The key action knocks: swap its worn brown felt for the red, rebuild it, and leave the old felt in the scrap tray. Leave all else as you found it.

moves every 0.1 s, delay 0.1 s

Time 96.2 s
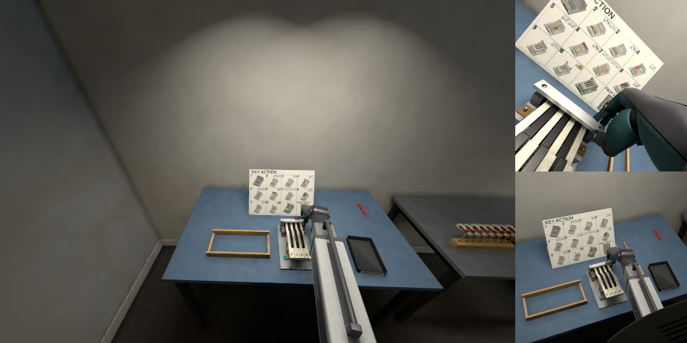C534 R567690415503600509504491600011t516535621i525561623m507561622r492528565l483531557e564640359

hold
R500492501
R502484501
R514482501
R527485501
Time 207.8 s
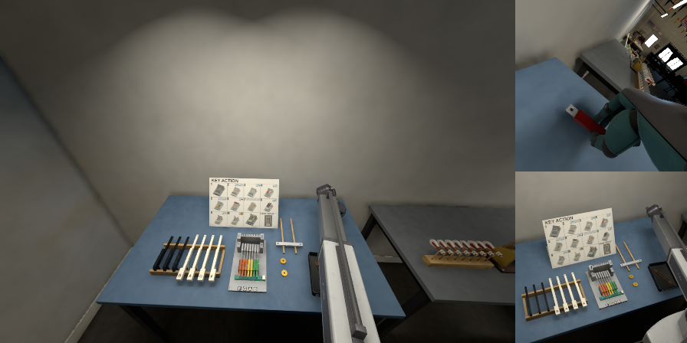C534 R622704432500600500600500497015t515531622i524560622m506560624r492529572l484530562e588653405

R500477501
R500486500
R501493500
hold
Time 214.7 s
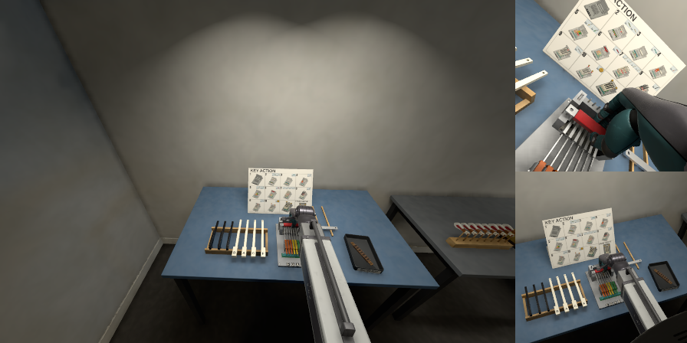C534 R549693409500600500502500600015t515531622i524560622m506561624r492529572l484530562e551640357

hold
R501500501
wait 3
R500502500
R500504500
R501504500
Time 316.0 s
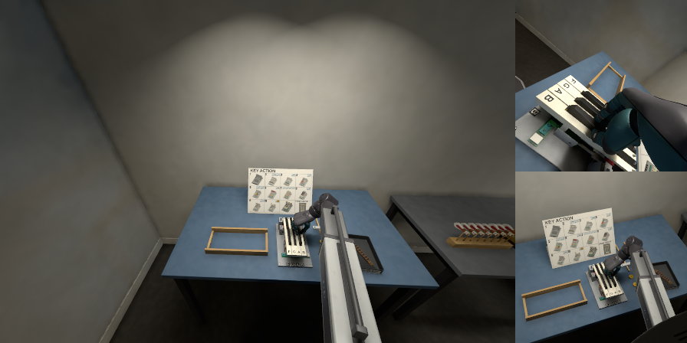C534 R555689392499600499400499499007t515536622i524558622m506557623r492529571l484529562e577638373

R501500501
hold
hold
hold
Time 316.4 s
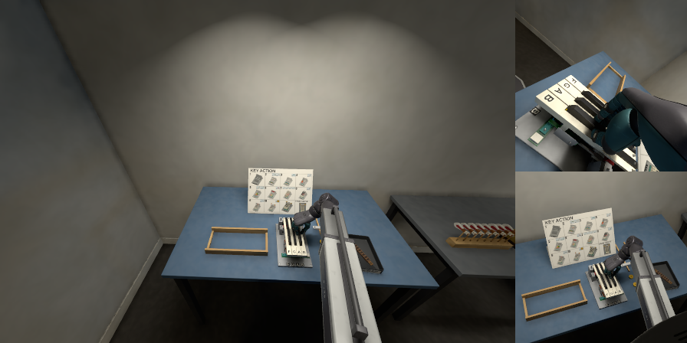C534 R555689392499600499400499499007t515536622i524558622m506558623r492529571l484529562e577638373

hold
Rt500505498i499497499m500497499r500500499l500500501
R500501500t499500500i500499500m500501500r499500500l500500499
Rt500499500i500501500r500500499l501500500
Rm500501500r500500499l501500500
R501501501t500499500i500501500m500501500r501500500l500500501
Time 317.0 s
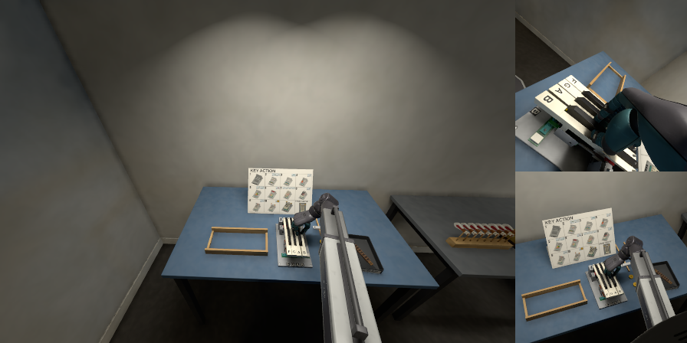C534 R555690392499600499400499499009t515535622i524559622m506558623r492529571l484529562e577638373

Ri500502500m500502500
Rt500498500i500502500m500503500
Rm500503500
Ri500500499r499500500
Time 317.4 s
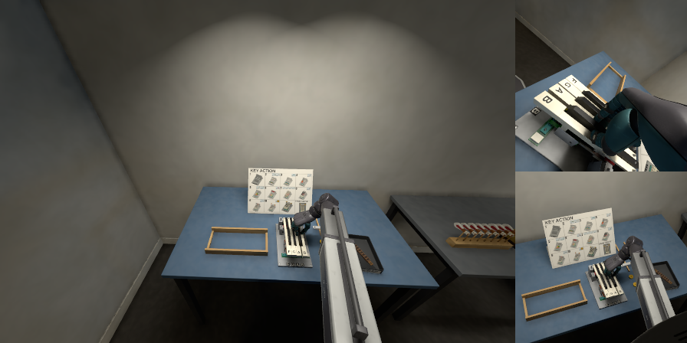C534 R555690392499600499400499499011t515534622i524561623m506559622r493529572l484529562e577638373

Rt500498500i500498500m500503501
hold
Ri500498500
hold
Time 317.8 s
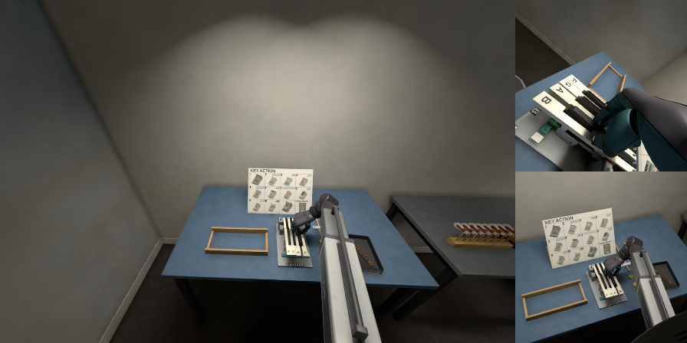C534 R555690392499600499400499499013t515532622i524560622m506561622r492529572l483529562e577638373

Rr500500499
hold
hold
R501493501t500496500i500503500m500506501r500500501
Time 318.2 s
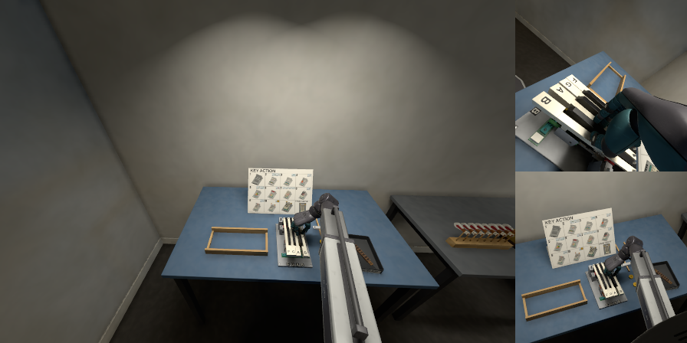C534 R555690392499600499400499499013t515532622i523559622m506561622r492529572l483529562e577638373

R503486501t500491500i500509501m500512501r500501503l500502504
R508483503500505501500t500493500i500509501m500508500l500501504
R513486505500510501500t500496500i500507500m500503499r500501503
R519491508500514501500i500504500r500501503l499500503
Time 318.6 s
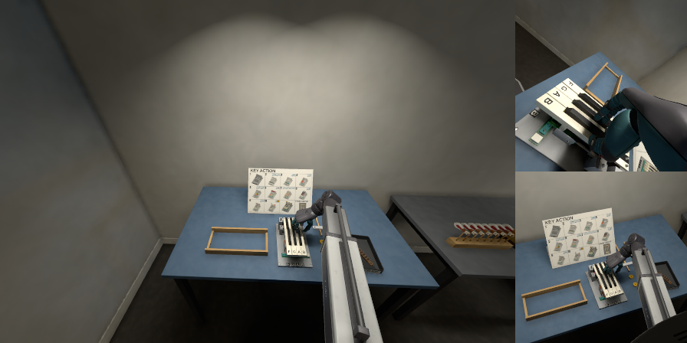C534 R557684393498600499400498504029t515525622i524567623m506571623r492530575l483530566e579634372

R523497510500517501500
R525500510501518501500l499502504
R524501509501518501500t500501500
R524500509500518500500
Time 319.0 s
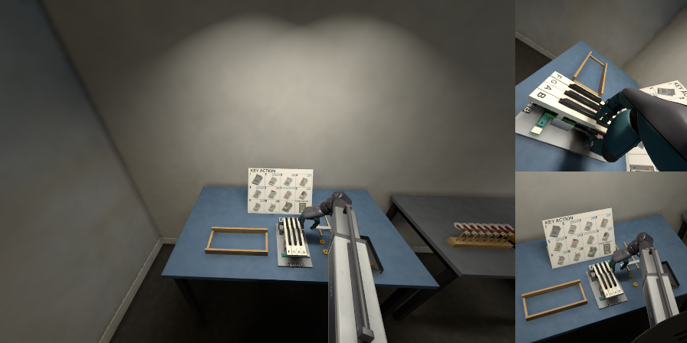C534 R566683397496600500404496528031t515524622i524570623m506570622r492531578l482531569e587633370

R524500510500518500500
R524500510501518500500
R524500509501519501500
R524500509501519501500
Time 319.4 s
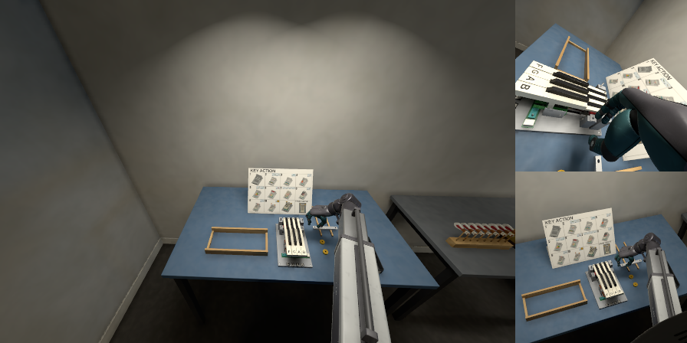C534 R576683401496600502415495552030t515525622i524570623m506570622r492531578l482532570e594633366

R524500510501518500500
R524500510501518500500
R524500510501518500500
R524500510502519500500
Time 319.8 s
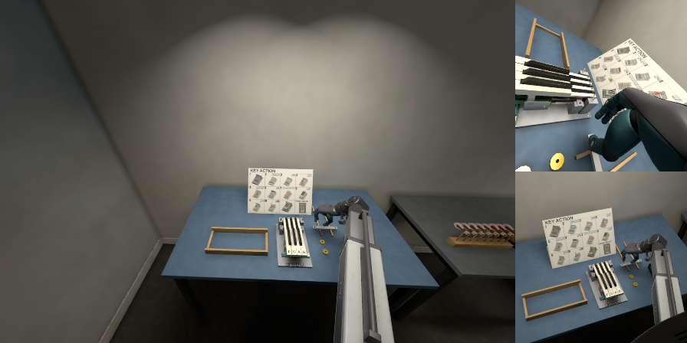C534 R586682405495600504432494573030t515525622i524570623m506570622r492531578l482532570e599633363

R524500510502518500500
R523500509501518500500
R524500509501518499500
R524500510501519499500
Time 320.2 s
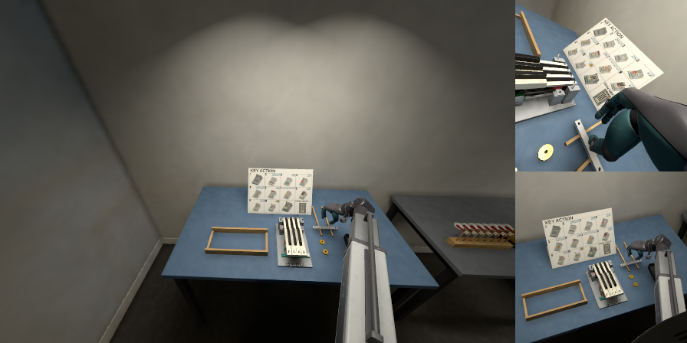C534 R596682408496600507454492588030t515525622i524570623m506570622r492531578l482532570e603634361

R523500510501519500500
R523501510501518500500
R523501510501518499500
R523500510501518499500
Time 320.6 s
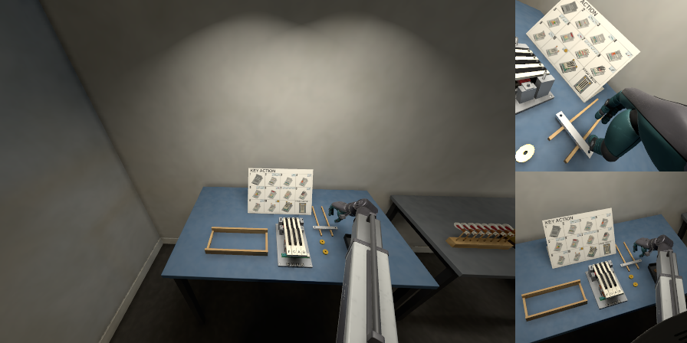C534 R607682413497600509479491597030t515525622i524570623m506570622r492531578l482532570e605634360

R522503509501518499500
R517519507501514499500
R511537505501509499500
R505543503
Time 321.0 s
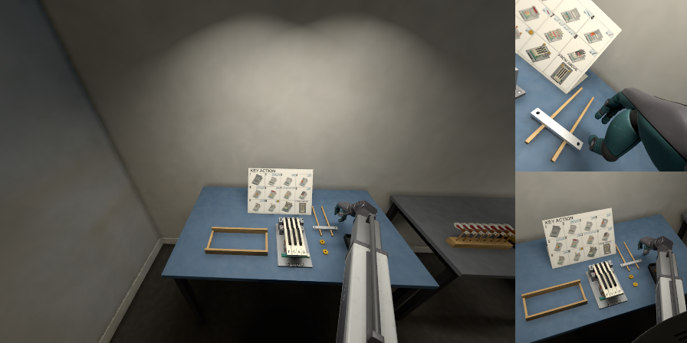C534 R615687416500599511501489599030t515525622i524570623m506570622r492531578l482532570e607637361

R501539501
R499529500
R500518500
R500508500
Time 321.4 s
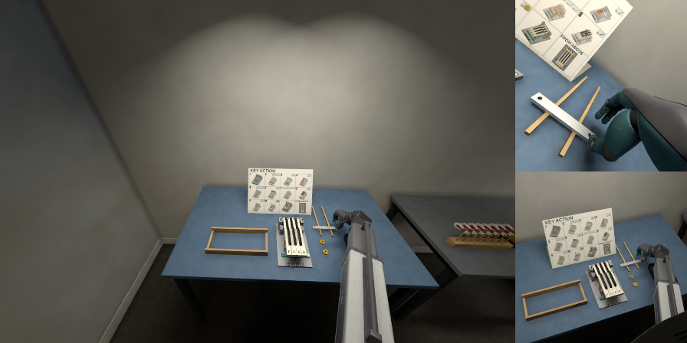C534 R616702416501599511503489599030t515525622i524570623m506570622r492531578l482532570e607650362

hold
hold
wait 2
R500509501
R500517501499501500500
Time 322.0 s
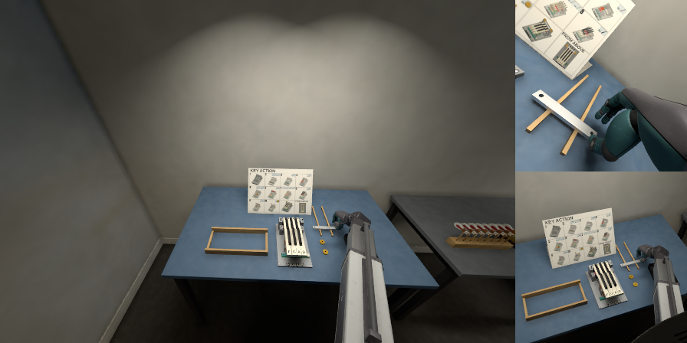C534 R616703416501599511503489599030t515525622i524570623m506570622r492531578l482532570e607652361

R499518501
R499513501
R500507501
hold
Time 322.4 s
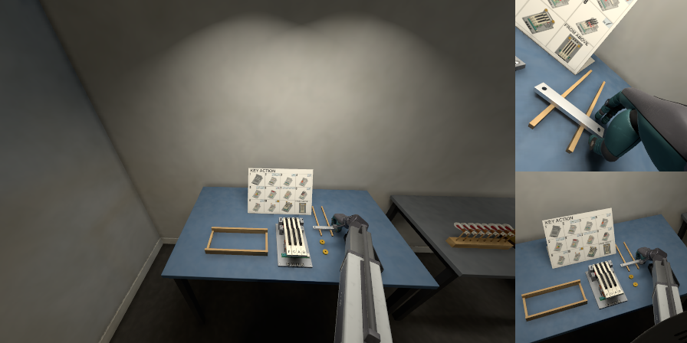C534 R616709416501599510504490599030t515525622i524570623m506570622r492531578l482532570e606657362

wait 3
Rt500503500i500498500m501498500
Rt500504500i500496500m501496500
Rt500504500
Rt500504500i500496500m500496500
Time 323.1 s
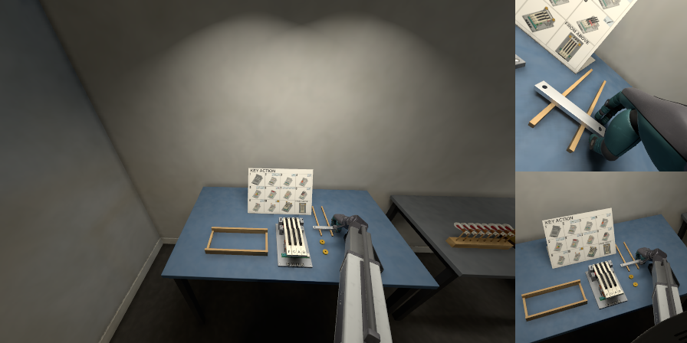C534 R616710416501599510504490599026t515527622i524568623m507568622r492531578l482532570e606657362

Rt500503500i500496500m500496500
Rt500503501i500496500m500496501
Rt499503500i500495499m500496500
Rt499504500i500495499m500495500
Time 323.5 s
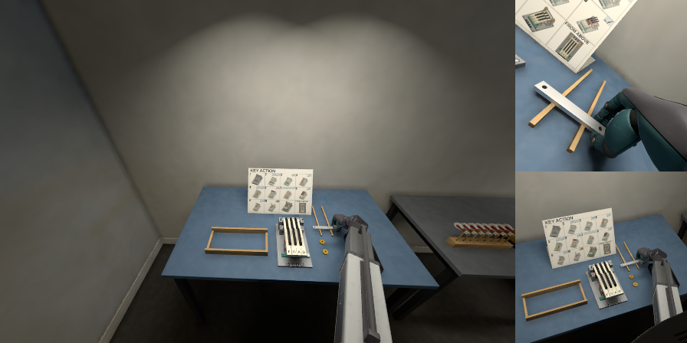C534 R616710416501599510504490599017t516531622i524563623m507563623r492531578l482532570e606657362

Rt500505498i500498500m499497499
Rt502517494i499493499m499493497r500499497l501500498
Rt503527488i498488497m499488494r500499496l502499496
Rt504529486i497485496m499485493r500499496
